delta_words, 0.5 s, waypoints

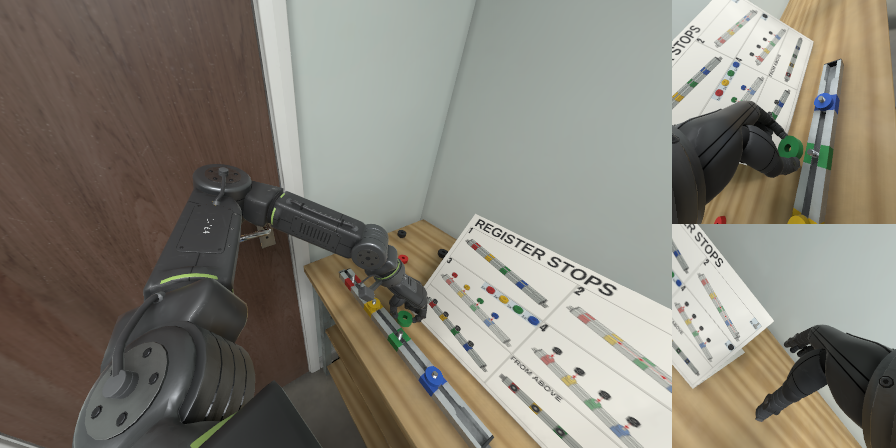R 480 236 -30, 0 100 0, 71 0 70, 81, tips 13 -10 103, 18 89 104, 3 90 105, -11 90 102, -24 88 86. L 156 459 293, 0 100 0, -96 0 26, 17, tips 11 -18 104, 12 -57 105, 6 -37 53, -9 -36 47, -18 -35 42. Base. Camera 547, 0 57 82, 100 0 0

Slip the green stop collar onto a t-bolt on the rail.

R right 0 L left 4 down 25 near 9 close 15t502488497i502511497m500500500r500499500l500500500
